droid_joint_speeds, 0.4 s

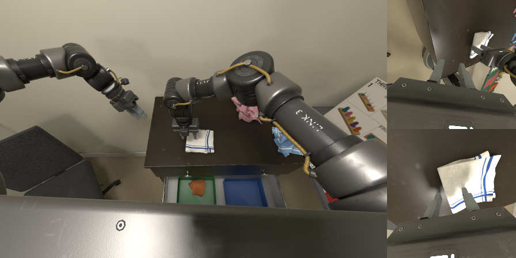R joints 86 -16 -120 68 -69 6 0, 483 40 423, 0 -12 -99, -5 -99 12, 49. L joints 88 47 -102 93 -60 24 -55, 516 254 530, -13 -49 -86, -22 -84 50, 35. Torso joints 932. Base. Camera 120 3 1051, 54 2 -84, 4 -100 0

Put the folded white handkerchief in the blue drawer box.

[-0.02, -0.01, -0.01, -0.03, 0.01, 0.00, -0.01, 0.56, 0.00, 0.00, 0.00, 0.00, 0.00, 0.00, 0.00, 0.68, 0.000, 0.000, 0.000, 0.000]
